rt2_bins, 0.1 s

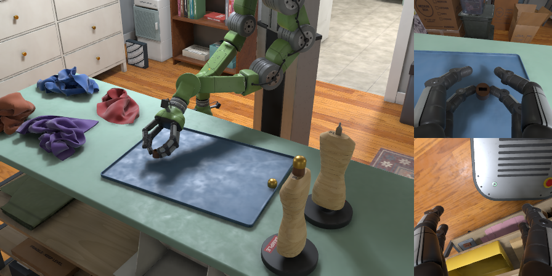R 179 -183 511, 0 0 -100, 0 100 0, 126, tips 18 -74 147, 18 74 147, -18 74 147, -18 -74 147. L 622 300 837, 73 46 -50, 54 -84 0, 35, tips 18 26 147, 18 -25 147, -18 -19 145, -18 19 145. Base. Camera 1092 1442 1627, -42 -74 -52, -86 50 -1

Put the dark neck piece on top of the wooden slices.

0 128 128 128 128 128 128 0 128 128 128 128 128 128 128 128 128 128 128 128 133 140 140 128 128 127 183 128 128 128 128 128 128 128 128 128 128 128 128 128 128 128
